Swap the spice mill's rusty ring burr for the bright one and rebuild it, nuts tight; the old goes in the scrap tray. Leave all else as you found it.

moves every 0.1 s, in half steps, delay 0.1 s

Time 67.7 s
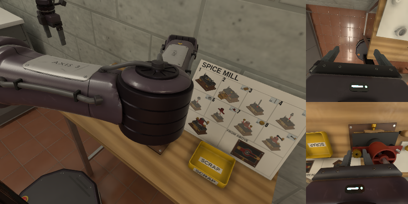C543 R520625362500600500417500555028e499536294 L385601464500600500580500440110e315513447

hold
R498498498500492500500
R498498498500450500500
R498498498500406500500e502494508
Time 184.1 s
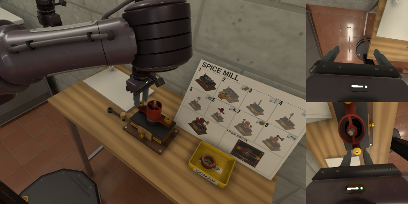C543 R493621381500600500436500423035e500522314 L385601464500600500580500440110e315513447

hold
R500498498
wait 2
R500500498
hold
R500500498
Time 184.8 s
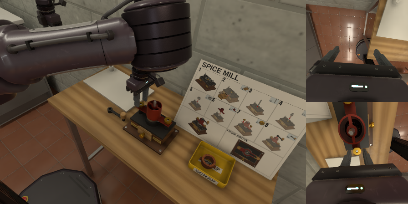C543 R493621381500600500435500424035e500522314 L384601464500600500580500440110e315513447

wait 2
R497508497
R497516497
R500518498
R500518498500500500465
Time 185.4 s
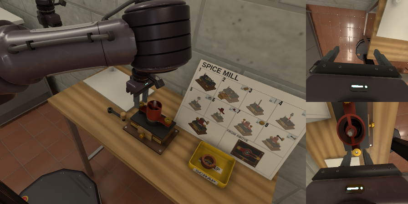C543 R493624381500600500435500424035e500523314 L384601464500600500580500440110e315513447

R500512498
hold
R498498498
hold
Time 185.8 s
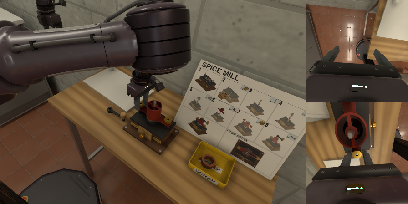C543 R494626381500600500435500424033e500524315 L385601464500600500580500440110e315513447

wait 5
R496496499
hold
hold
R496496501500534500500
R496496501500570500500
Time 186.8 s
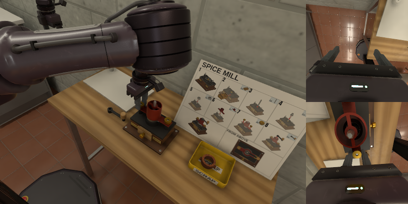C543 R494626381500600500435500424026e500524315 L385601464500600500580500440110e315513447

R498496498502582500500e500508502
R499496496500578500500
R499496496500550500500
hold
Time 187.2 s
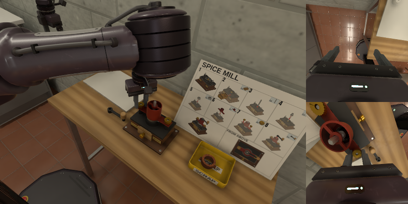C543 R493626382500600500405500469027e501526314 L385601464500600500580500440110e315513447

hold
hold
R498498498500500500510
R498498498500500500509
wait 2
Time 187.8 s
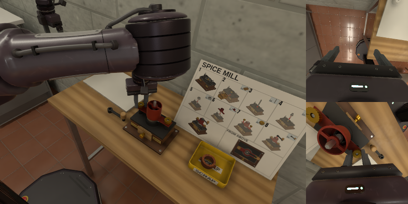C543 R493626381500600500403500476030e501526314 L385601464500600500580500440110e315513447

hold
hold
hold
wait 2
R498474498500496500500
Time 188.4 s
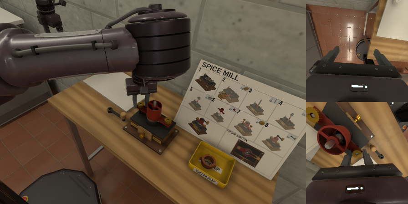C543 R493626382500600500403500476035e501526314 L385601464500600500580500440110e315513447

R492454500500490500507
R475462505500480500500
R452484516500470500500
R428512528500466500500e494490559
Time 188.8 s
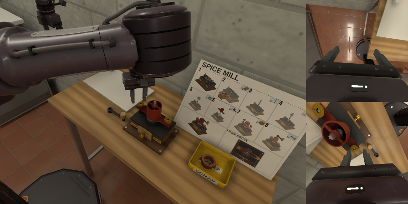C543 R488619383500600500407500462042e500523315 L384601464500600500580500440110e315513447

R411538535500466500500
R406552536500466500500
R409560534500466500500
R420566529500466500500
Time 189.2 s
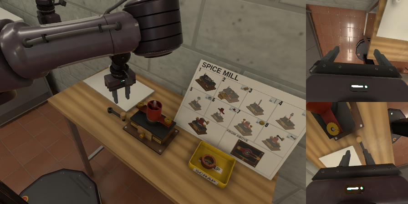C543 R470628391500600500419500442042e499524328 L384601464500600500580500440110e315513447

R434568524500468500500
R454562516502468500500e478528560
R475550507502468502500
R492526500502480502500
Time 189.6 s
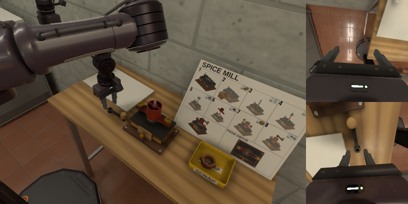C543 R458643396500600500436500423042e494531345 L384601464500600500580500440110e315513447

hold
hold
hold
hold
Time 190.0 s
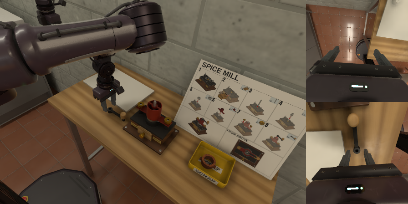C543 R457645396500600500441500419042e494533346 L384601464500600500580500440110e315513447

hold
R500500498
R502500498
R502500498
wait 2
R500510498
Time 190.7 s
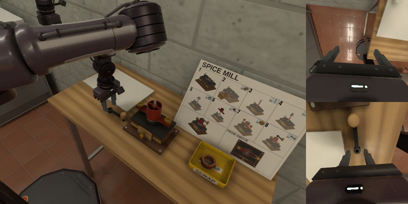C543 R457645396500600500441500419042e494533346 L384601464500600500580500440110e315513447

R500520498
R500522498
R500520498500500500460
R499512496500500500460
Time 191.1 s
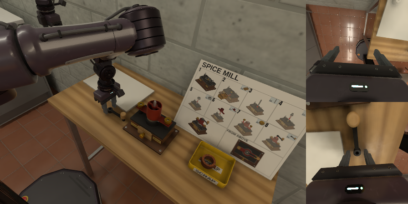C543 R457649396500600500441500419042e493535347 L384601464500600500580500440110e315513447

R500504498500500500460
hold
hold
R499498496500500500471
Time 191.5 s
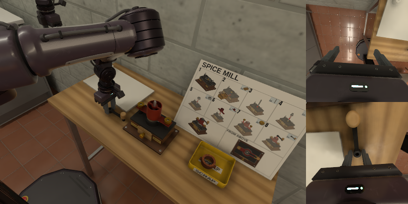C543 R457650396500600500441500420024e493536348 L384601464500600500580500440110e315513447

hold
hold
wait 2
R502468498
R502436498
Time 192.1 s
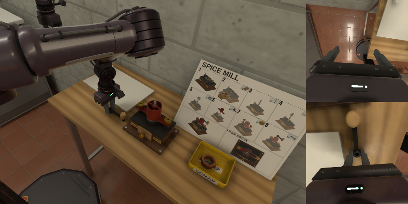C543 R457650396500600500441500419023e493536347 L384601464500600500580500440110e315513447

R505408495e507446476
R512394489e506436468
R527390484
R540394477
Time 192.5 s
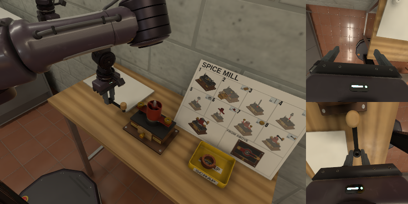C543 R459632395500600501441500419023e495525341 L384601464500600500580500440110e315513447

R557404470
R572418462
R585436455e506478421
R594450451500500498500e502486424
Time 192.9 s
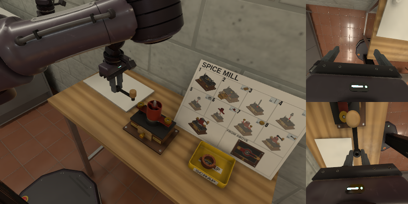C543 R473609388499600500441500419023e498515319 L384601464500600500580500440110e315513447

R599462448e501500428
R599472446e500508434
R596486449e499512449
R585502455e499512465
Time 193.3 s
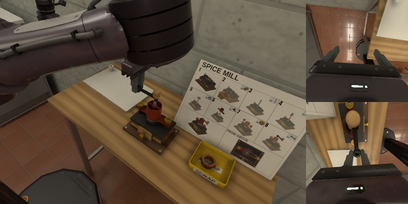C543 R495601377500600501441500419023e498517303 L385601464500600500580500440110e315513447

R557518470
R530528486
R509520494
hold
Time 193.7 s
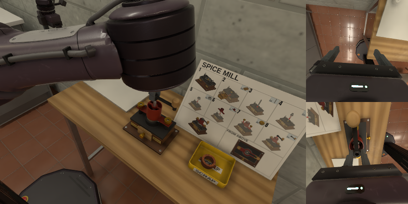C543 R507606371500600500441500419023e498519300 L385601464500600500580500440110e315513447

hold
R498498498
hold
R498502498
